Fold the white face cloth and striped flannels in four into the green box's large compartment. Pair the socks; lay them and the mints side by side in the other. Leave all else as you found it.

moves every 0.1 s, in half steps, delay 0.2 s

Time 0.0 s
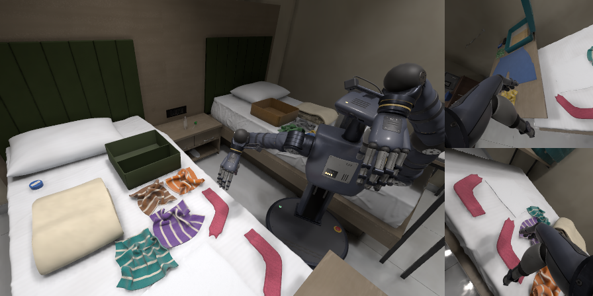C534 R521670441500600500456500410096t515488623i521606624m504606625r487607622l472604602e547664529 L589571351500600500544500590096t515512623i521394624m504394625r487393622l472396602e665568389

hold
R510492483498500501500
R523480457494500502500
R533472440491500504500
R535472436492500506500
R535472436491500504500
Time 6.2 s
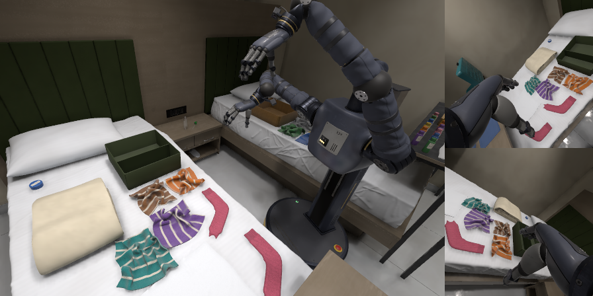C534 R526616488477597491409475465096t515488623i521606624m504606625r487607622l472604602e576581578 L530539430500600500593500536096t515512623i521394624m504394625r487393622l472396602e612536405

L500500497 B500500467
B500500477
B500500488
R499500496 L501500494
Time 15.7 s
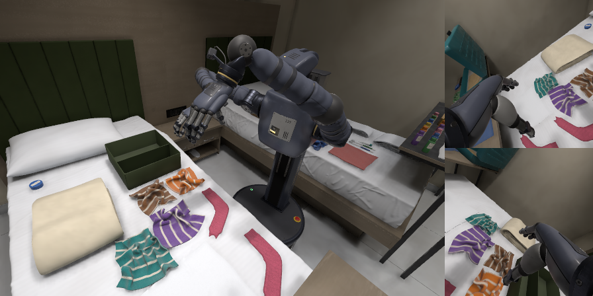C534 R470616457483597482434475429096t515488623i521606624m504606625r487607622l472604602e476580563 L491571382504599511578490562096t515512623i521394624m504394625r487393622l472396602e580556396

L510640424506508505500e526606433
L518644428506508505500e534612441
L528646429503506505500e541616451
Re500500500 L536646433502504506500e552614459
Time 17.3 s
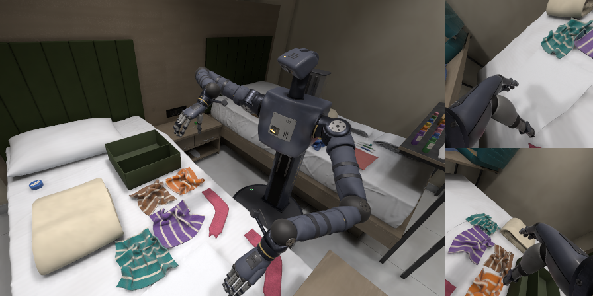C534 R470616457483597482434475429096t515488623i521606624m504606625r487607622l472604602e476580563 L527676333498600506585499553096t515512623i521394624m504394625r487393622l472396602e624633372

L527522493e523510505
L517514496496500498500e512506504
L506504498
L503500500500500500500
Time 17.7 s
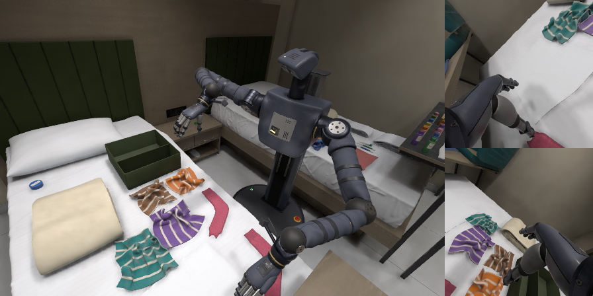C534 R470616457483597482434475429096t515488623i521606624m504606625r487607622l472604602e476580563 L536683331500600501585500553096t515512623i521394624m504394625r487393622l472396602e631637373

L500500500
hold
L500500500
R498500501
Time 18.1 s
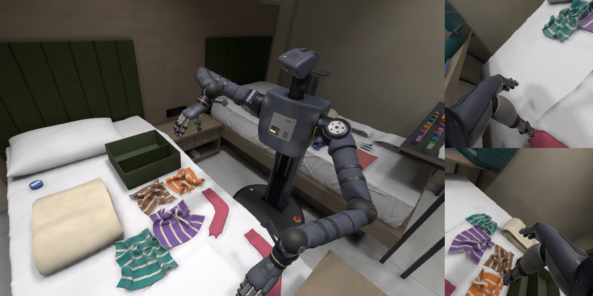C534 R470616457483597482434475429096t515488623i521606624m504606625r487607622l472604602e476580563 L537684330500600500585500553096t515512623i521394624m504394625r487393622l472396602e632637374

R492500506499504498500
R481498511498506497500
R468498517498510497500
R458500524495514496500e510520525
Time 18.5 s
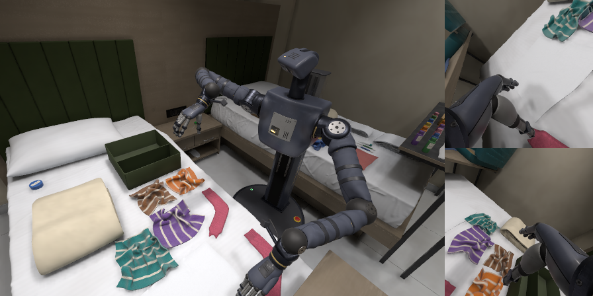C534 R469616458484597482433476430096t515488623i521606624m504606625r487607622l472604602e476580563 L537684330500600500585500553096t515512623i521394624m504394625r487393622l472396602e632637374

R450504530493516493500e515522528
R444508535493520490500e513534532
R438512541491522487500e515544531
R435520543490522485500e517552535
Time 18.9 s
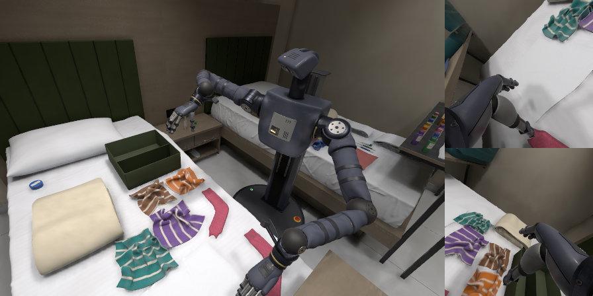C534 R461617463485597480426476437096t515488623i521606624m504606625r487607622l472604602e478585569 L537684330500600500585500553096t515512623i521394624m504394625r487393622l472396602e632637374

R436530545488522484500
R441542542486520480500
R445554534485518476500e515580514 Le500500500
R453566521484516474500e510588500
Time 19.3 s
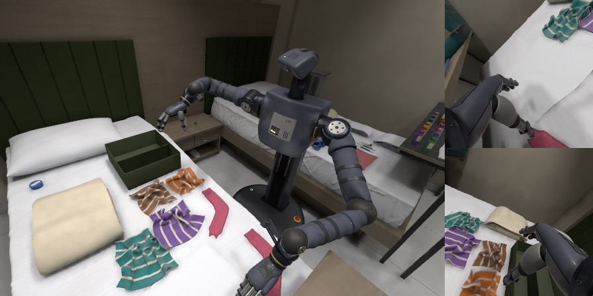C534 R446622473494596473413482454096t515488623i521606624m504606625r487607622l472604602e481596575 L537684331500600500585500553096t515512623i521394624m504394625r487393622l472396602e632637374

R463574504483512473500e507592490
R477586485485508472500e503596473 L502500499
R491590460485502472500e499600454
R503592434486496470500e497602436
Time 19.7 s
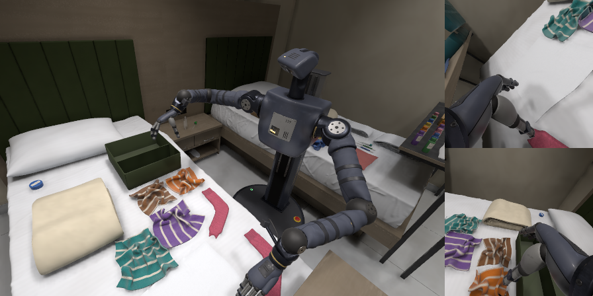C534 R438635476508592463407493464096t515488623i521606624m504606625r487607622l472604602e484615576 L537684331500600500585500553096t515512623i521394624m504394625r487393622l472396602e632637374

R514598412489492474500e494596419
R522604396496490481500e496590405
R529606389504488488500e499582395
R539602385508486494500e505570389
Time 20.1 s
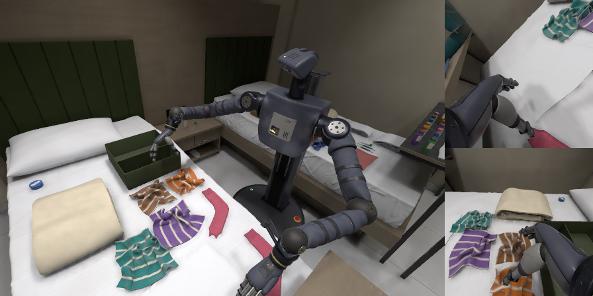C534 R438655462528584454408510462096t515488623i521606624m504606625r487607622l472604602e483636562 L537684330500600500585500553096t515512623i521394624m504394625r487393622l472396602e632637374

R551594378513484501500e510558385
R563582375515482507500e513546380 L498500501
R574566372515478511500e517534378
R581548372515476514500
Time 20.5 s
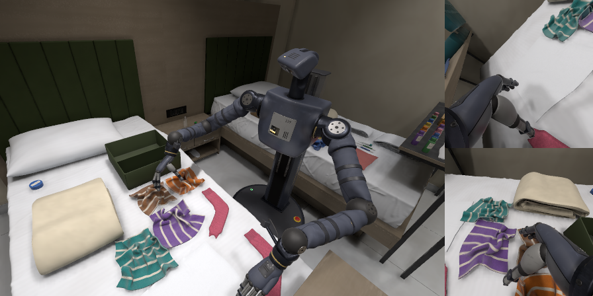C534 R449679434539585465415519451096t515488623i521606624m504606625r487607622l472604602e483652538 L537684330500600500585500553096t515512623i521394624m504394625r487393622l472396602e632637374

R584532377515474518500
R586518386513472522500
R583506395512472524500
R580498405510476525500
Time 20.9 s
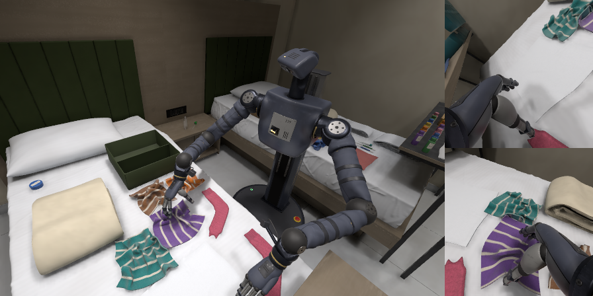C534 R467689407534592483424516437096t515488623i521606624m504606625r487607622l472604602e487656511 L537684330500600500585500553096t515512623i521394624m504394625r487393622l472396602e632637374

R573490416508478526500
R567486428506478525500
R557482438505482524500
R547482449505484521500
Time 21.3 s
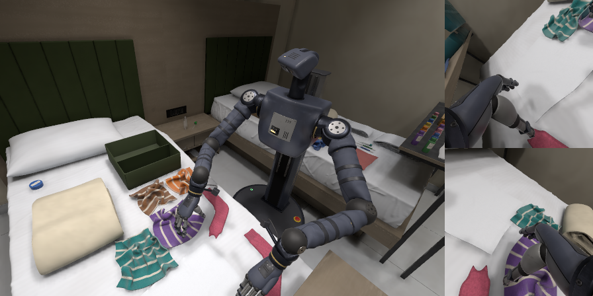C534 R483688387518598495434508425096t515488623i521606624m504606625r487607622l472604602e493654490 L537684330500600500585500553096t515512623i521394624m504394625r487393622l472396602e632637374

R540482460503488518500
R531486471502490513500
R521490481503494510500
R510494490500496507500
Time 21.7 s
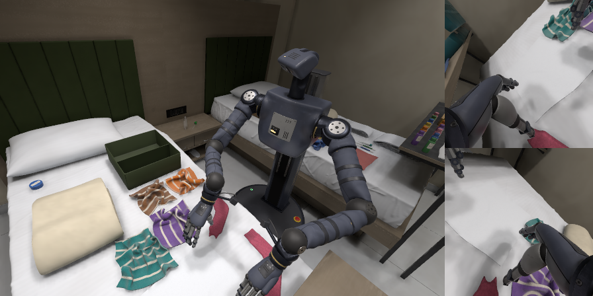C534 R492685377504600499442502418096t515488623i521606624m504606625r487607622l472604602e498650478 L537684330500600500585500553096t515512623i521394624m504394625r487393622l472396602e632637374

hold
R502498499 L502500499
hold
hold
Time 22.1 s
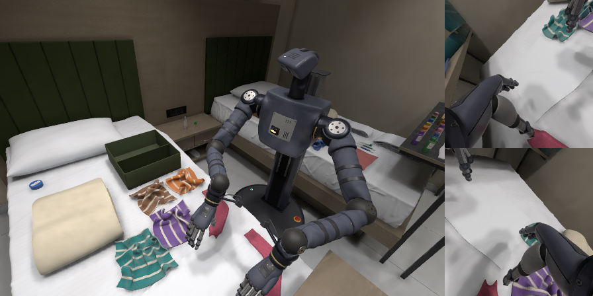C534 R494684375499600500445500417096t515488623i521606624m504606625r487607622l472604602e500648475 L537684330500600500585500553096t515512623i521394624m504394625r487393622l472396602e632637374

R500508500t500505501i500496501m500495500r500495500l500497502 L501506502t500495501i500504501m500505500r500505500l500503502
R498514501t500512501i500488501m500488500r500488500l500491505 L501512502t500489501i500512501m500512500r500512500l500509505
R498516501t500511501i500487501m500488500r500488500 L498516501t500489501i500513501m500512500r500512500
R498516501t500513500i500488500m500488500r500488500l501491504 L498516501t500487500i500512500m500512500r500512500l501509504
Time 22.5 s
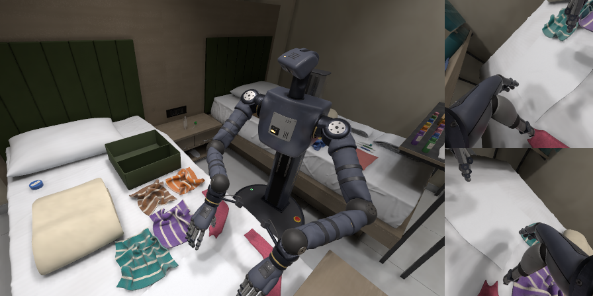C534 R494685375500600500445500417096t515491624i521603625m504604625r488604622l472603603e500648475 L537685330500600500585500553096t515509624i521397625m504397625r488396622l472397603e632637374

R500518500t500512500i500489500m500488500r500488500l501490503 L498516501t500488500i500511500m500512500r500512500l501510503
R500516500t500512500i500489500m500488500r500488500l501490502 L500516500t500488500i500511500m500512500r500512500l501510502
R500516500t500513500i500489500m500488500r500488500l500488501 L500516500t500487500i500511500m500512500r500512500l500512501
R501516502t500511500i500489500m500488500r500488500l500488500e498500501 L500516500t500489500i500511500m500512500r500512500l500512500
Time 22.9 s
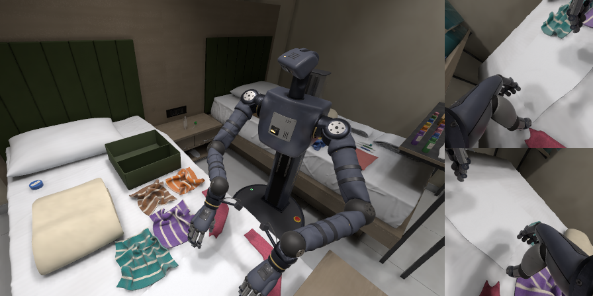C534 R494688375500600500445500417065t515507624i521586626m504587625r488587622l473589609e501650475 L537688331500600500585500553065t515493624i521414626m504413625r488413622l473411609e632639374

R501516502t500499500i500499500m500499500r500494500l500494500 L500516500t500501500i500501500m500501500r500506500l500506500
R498514501t501509499i500494499m500497499r500495500l500495500 L501516502t500491499i500506499m500503499r500505500l500505500
R500516500t500501500i500496500m500496500 L501516502t500499500i500504500m500504500
R500516500t500504500m500495500 L500514500t500496500m500505500
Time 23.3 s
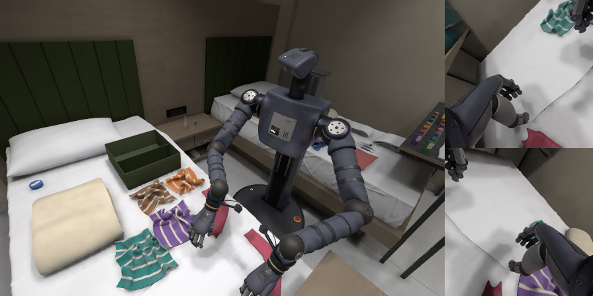C534 R494692375500600500445500417047t515516625i521577626m504577625r488575622l473577609e501650476 L537692331500600500585500553047t515484625i521423626m504423625r488425622l473423609e631640375

R500516500500500497500t500505500i500497500m500499500 L500514500t500494499i500503500m500501500
R500516500t501521495i500489498m500496499 L500516500t502477494i500511497m500505498
R500514500500500500500t500501500i500501500m500499500 L500514500t500495499i500503499m500502499
R500512500 L500512500t499506502i500497501m500500501
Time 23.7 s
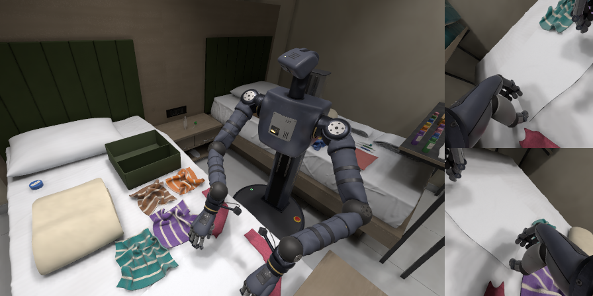C534 R494695375501600500445501417035t515523624i521571625m504573625r488573622l473575609e502651476 L537695331500600500585500553034t515477624i521429625m504427625r488427622l473425609e631641376

R500510500t499489502i500506501 L500512500t499513503
R501510502 L500512500i500496501
R501510502 L500510500
R500510500 L501510502
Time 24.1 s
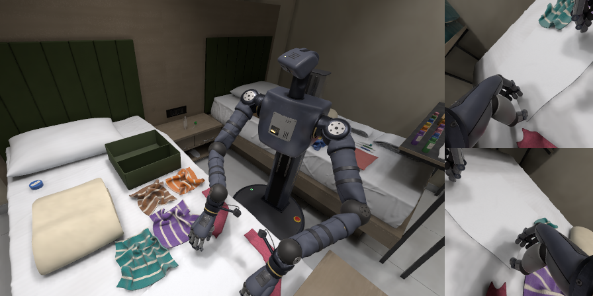C534 R494698375500600500445500417035t515522624i521572625m504572625r488573622l473575609e503652476 L537698330500600500585500553034t515477624i521429626m504428625r488427622l473425609e630642376

R500510500 L501510502
R500512500 L500510500
R500512500 L500510500
R500510500 L500510500
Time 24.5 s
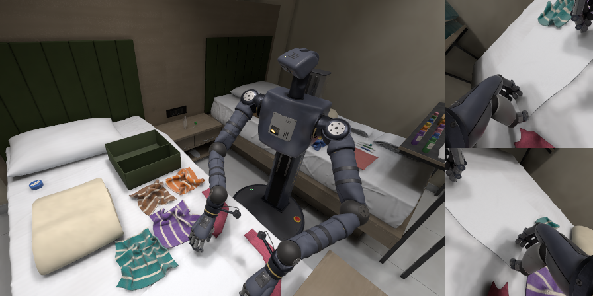C534 R494700375501600500445500417036t515521624i521572626m504572625r488573622l473575609e503652476 L537700331500600500585500553036t515479624i521428626m504428626r488427622l473425609e630643377

hold
hold
hold
hold
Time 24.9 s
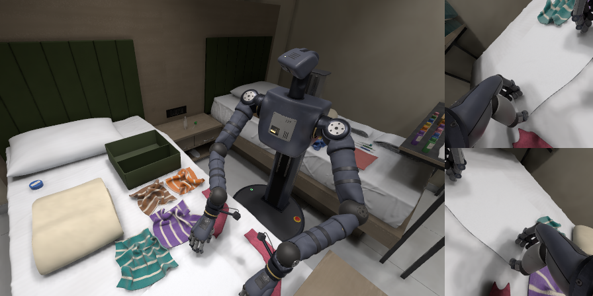C534 R494702375500600500445500417036t515521624i521572626m504572625r488573622l473575609e504653476 L537702331500600500585500553036t515479624i521428626m504428626r488427622l473425609e630644377

R500502500 L500502500
R500504500 L500504500
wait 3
R500502500 L500502500
hold
R500502500 L500502500
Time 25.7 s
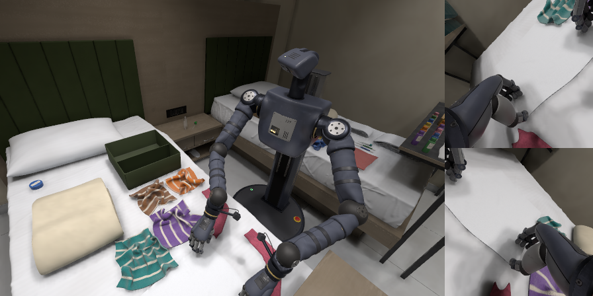C534 R494703375500600500445500417036t515521624i521572626m504572625r488573622l473575609e504653476 L537703331500600500585500553036t515479624i521428626m504428626r488427622l473425609e629644377

hold
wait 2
R500502500 L501502502
L501504502
R501502502 L500502500
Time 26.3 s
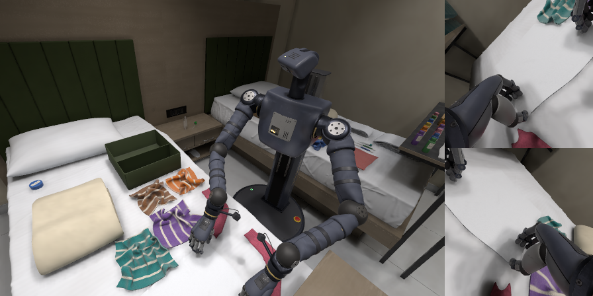C534 R494703375500600500445500417036t515521624i521572626m504572625r488573622l473575609e504653476 L537703330500600500585500553036t515479624i521428626m504428626r488427622l473425609e629644378

hold
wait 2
R498502501 L500502500
R498504501 L500504500
hold
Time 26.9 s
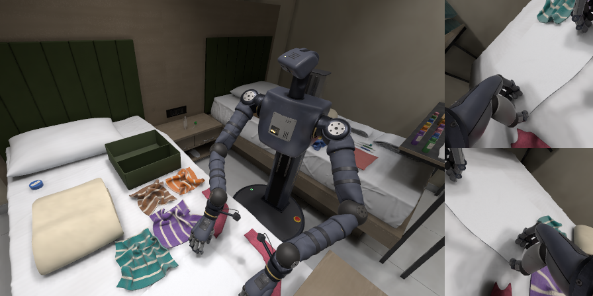C534 R494704375500600500445500417036t515521624i521572626m504572625r488573622l473575609e504653476 L537704331500600500585500553036t515479624i521428626m504428626r488427622l473425609e629644378

hold
R502500499
hold
hold
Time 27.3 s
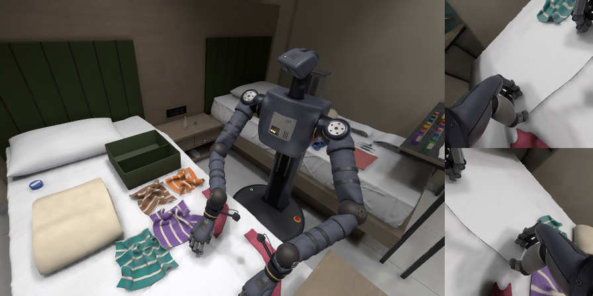C534 R494704375500600500445500417036t515521624i521572626m504572625r488573622l473575609e504653476 L537704330500600500585500553036t515479624i521428626m504428626r488427622l473425609e629645378

R500500500 L500502500
R500502500
L498502501
hold
hold
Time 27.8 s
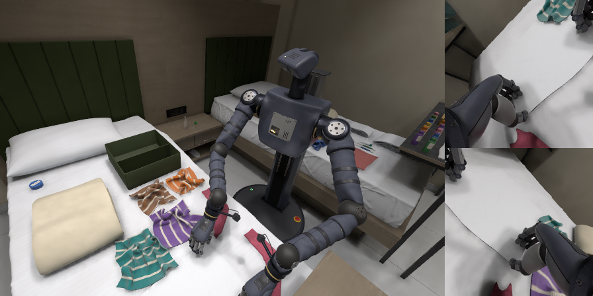C534 R494704375500600500445500417036t515521624i521572626m504572625r488573622l473575609e505653476 L537704330500600500585500553036t515479624i521428626m504428626r488427622l473425609e629645378

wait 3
L503500500
hold
hold
L500498500
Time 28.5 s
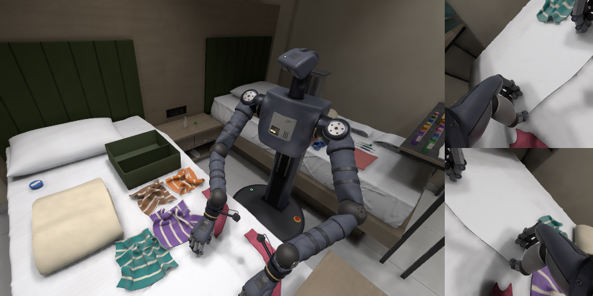C534 R494705375500600500445500417036t515521624i521572626m504572625r488573622l473575609e505653476 L537705331500600500585500553036t515479624i521428626m504428626r488427622l473425609e629645378

hold
hold
R500502500 L500502500
R500504500 L500504500
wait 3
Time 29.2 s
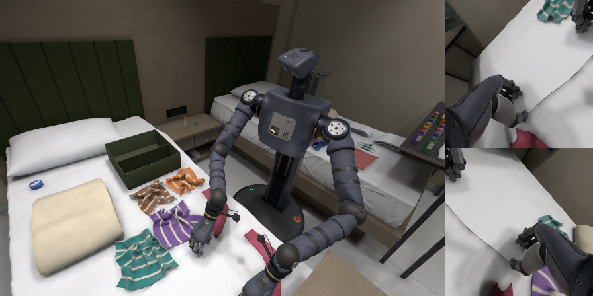C534 R494705375500600500445500417036t515521624i521572626m504572625r488573622l473575609e505653476 L537705330500600500585500553036t515479624i521428626m504428626r488427622l473425609e629645378

R500502500 L500502500
R500504500
L500502500
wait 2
R500502500 L500502500
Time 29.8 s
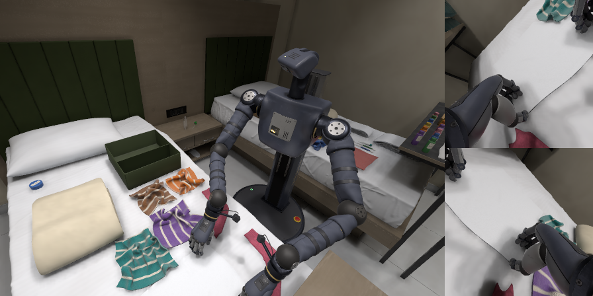C534 R494706375500600500445500417036t515521624i521572626m504572625r488573622l473575609e505653476 L537705330500600500585500553036t515479624i521428626m504428626r488427622l473425609e629645378

L500504500
R501502502
hold
R498502501
hold
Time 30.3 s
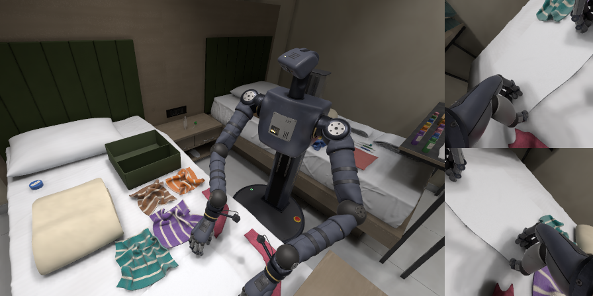C534 R494706375500600500445500417036t515522624i521572626m504572625r488573622l473575609e505654476 L537706330500600500585500553036t515479624i521428626m504428625r488427622l473425609e629645378

Li500499500
hold
R500502500
R500504500 Lm500500499
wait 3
Rt500505500i500495500m500496500r500495500l500495500 Lt500495501i500505500m500504501r500505500l500505500
L500502500t500495500
Rt500505500i500494500m500495500r500495500l500495500 Lt500495500i500506500r500505500l500505500
Rt500504500i500494500m500495500r500495500l500495500 Lt500494500i500506500m500505500r500505500l500505500
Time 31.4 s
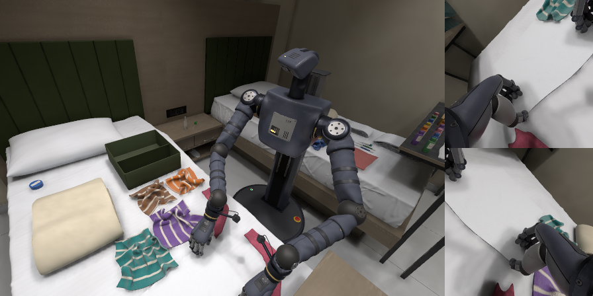C534 R494706375500600500445500417035t515522624i521572626m504571625r488572622l473574609e505654476 L537706330500600500585500553035t515478624i521428626m504428625r488428622l473426609e629645378

Rt500504500i500493500m500495500r500495500l500495500 Lt500495500i500506500m500506500r500505500l500505500
Rt500504500i500493499m500495500r500495500l500495500 Lt500495500i500507500m500506500r500505500l500505500
Rt500504500i500492499m500495500r500495500l500495500 Lt500495500i500507500m500506500r500505500l500505500
Rt500504500i500493499m500495500r500495500l500495500 Lt500494499i500508499m500506499r500505500l500505500
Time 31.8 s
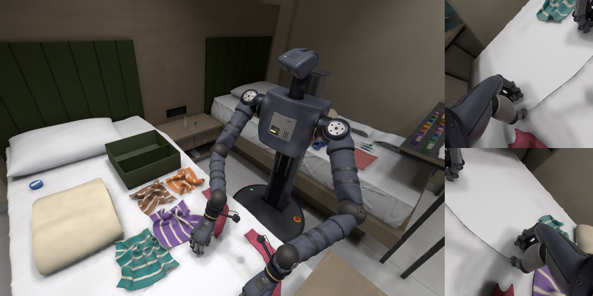C534 R494706375500600500445500417024t515527624i521566626m504566625r488565622l472567609e505654476 L537706330500600500585500553023t515472625i521434626m504434626r488435622l472433609e629645378

Rt500504500i500494500m500495500r500495500l500495500 Lt500494500i500509499m500506500r500505500l500505500
Rt500505500i500494500m500495500r500494500l500495500 Lt500495500i500508499m500506500r500505500l500505500
Rt500505500i500494500m500494500r500494500l500494500 Lt500496500i500507500m500505500r500505500l500506500
Rt500505500i500492500m500494500r500494500l500494500 Lt500494499i500508499m500506499r500505500l500506500
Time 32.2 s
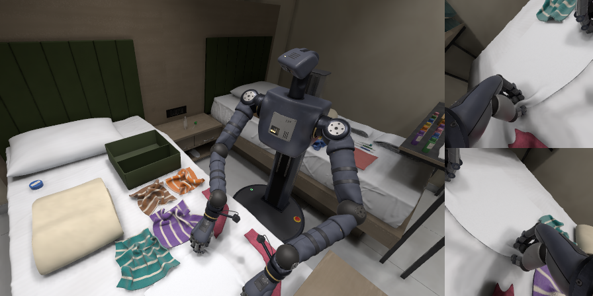C534 R494706375500600500445500417015t515531624i521560626m504561626r488559622l472561609e505654476 L537706330500600500585500553012t515467624i521441626m504440625r488440622l472439609e629645378

Rt500506500i500492499m500494500r500494500l500494500 Lt500493499i500509498m500506499r500505500l500506500
Rt500508499i499492498m500493499r500494500l500494500 Lm500506499r500506500l500506500
Rt500504499i499496499m500493499 Lt500497499i499504498m500506499r500506500
R501506502m500493499 Lm500507499
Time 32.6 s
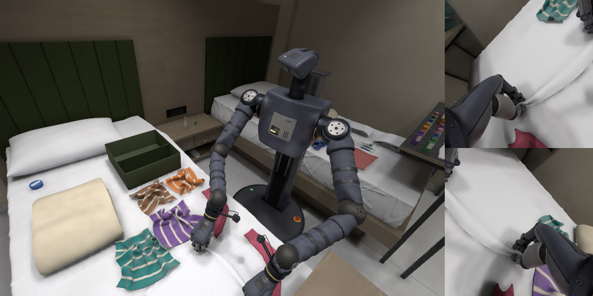C534 R494706375500600500445500417007t515533626i522555627m504555626r487551622l472553609e505654476 L537706331500600500585500553003t515465625i522447626m504446626r488447622l472447609e629645378

Rt500513496i499492497m500497498 Lt500488497i499507498m500503498
Rt502529489i499484494m501493496 Lt502471489i498514494m501506496
Rt505542479i498477489m501490493 Lt505458479i497522489m501510493
Rt505544475i496475487m501488493 Lt506455475i497526487m501512493
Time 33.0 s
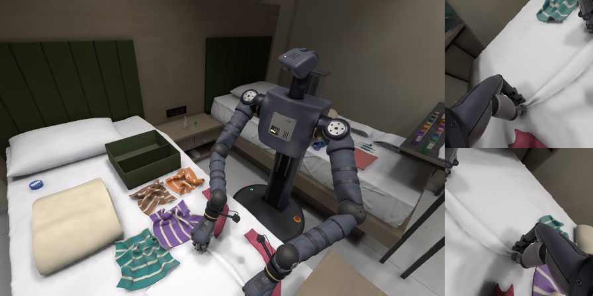C534 R494706374500600500445500417003t515534625i521552626m504552627r488547622l472549609e505653476 L537706331500600500585500553003t515467626i521449626m504449627r487453622l472451609e629645378

Rt505544475m500487493
Ri496475487
Li496527486m501513493
Rt506543475i496473486
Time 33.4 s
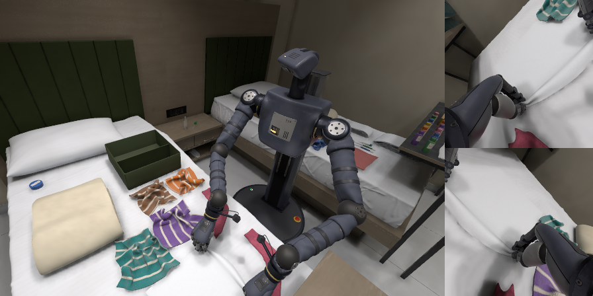C534 R494706374500600500445500417000t515538625i522552626m504551626r488547622l472549609e505654476 L538706330500600500585500553000t516462625i522447626m504448626r488453622l472451609e629645378

R498502501 L500500500
R498498501 L500496500
R500492500t506543475 L502492499
R502488499 L503488498
R502486499 L503486498
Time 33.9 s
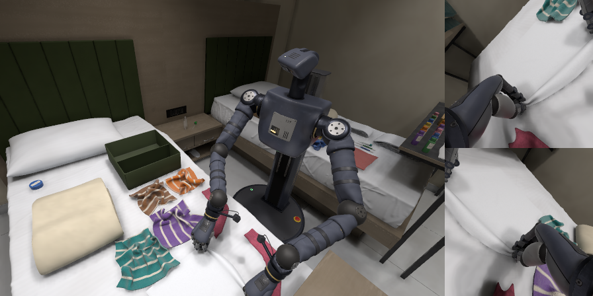C534 R494706375501600500445500417000t515539625i522552626m502550625r488547622l472549609e505654476 L538706331500600500585500553000t516462625i522447626m505448626r488453622l472451609e629645378

R502486499 L502486499
R505484497t506543475 L505486497
R514484492 L513486491
R519484489 L521484488
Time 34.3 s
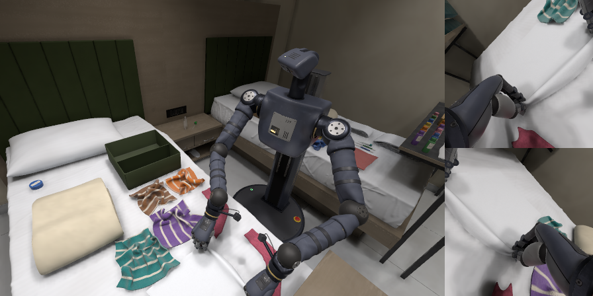C534 R495703374500600500445500417000t515539625i522553626m502550625r488547622l472549609e505653476 L538703330500600500585500553000t516462625i522447626m505448626r488453622l472451609e630644378

R519486489 L521484488
R519486489500502500500 L519486489
R519486489 L521486488
R519486489e501490487 L521486488
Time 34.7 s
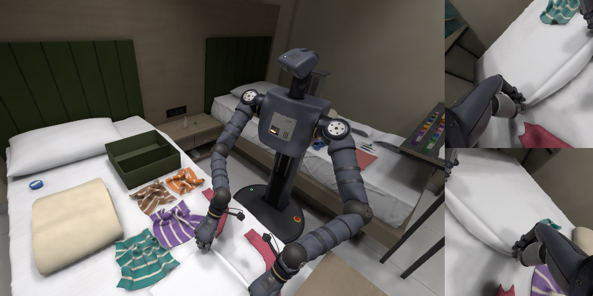C534 R498700372500600500445500417000t515539625i522553626m502550625r488547622l472549609e506652474 L541700328500600500585500553000t516462625i522447626m505448626r488453622l472451609e633643377

R520486491e496486488 L521488488
R516476491498500501500e490484490 L516480488500502500500
R505462494497500502500e484482494 L504464492498502504500
R497452500497502502500e482484498 L497450495
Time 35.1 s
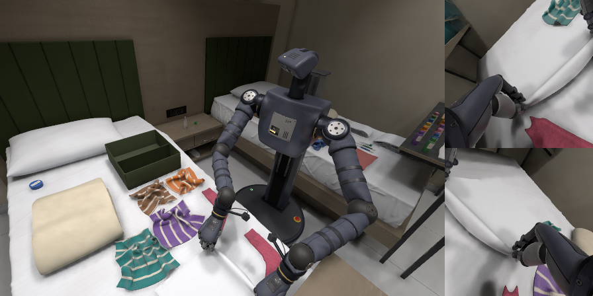C534 R502697370500600500444500417000t515539625i522553626m502550625r488547622l472549609e507650471 L545697326500600500585500553000t516462625i522447626m505448626r488453622l472451609e636641376

R494448502497502502500 L493446497496502505500
R494448499495502503500 L493446497496502505500
R496448498495500503500 L495448496498502504500
R496448498495500503500 L495448496498502504500
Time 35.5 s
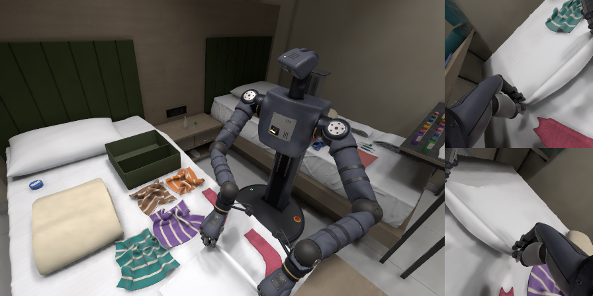C534 R503689369499600498443497418000t515539625i522553626m502550625r488547622l472549609e503647471 L546689324498600499585503553000t516462625i522447626m505448626r488453622l472451609e639638374

R496448498497502502500m503488494 L495448496496500505500
R497460500497502502500 L496460498498500504500e507482493
R500480500 L499482498
hold
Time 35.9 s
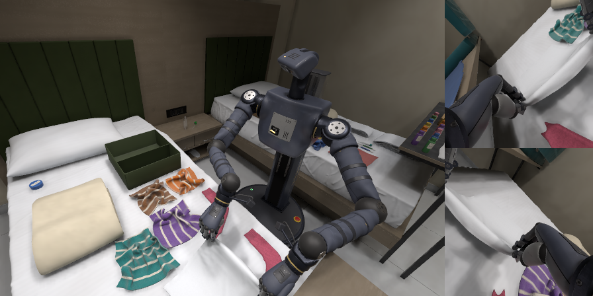C534 R502676369496600494442493419000t515539625i522553626m503550625r488547622l472549609e501644470 L544676324494600496585508551000t516462625i522447626m505448626r488453622l472451609e640635373

hold
L500500500
hold
hold
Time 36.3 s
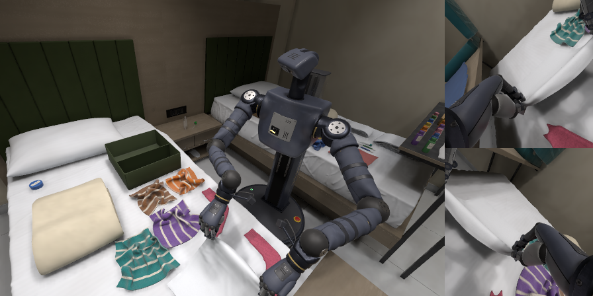C534 R502674369495600493442492419000t518539625i522553626m508551626r488547622l472549609e501644470 L544674323493600496585508551000t516462625i522447626m505448626r488453622l472451609e640633372

R502500499 L502500499
hold
R500500500
hold
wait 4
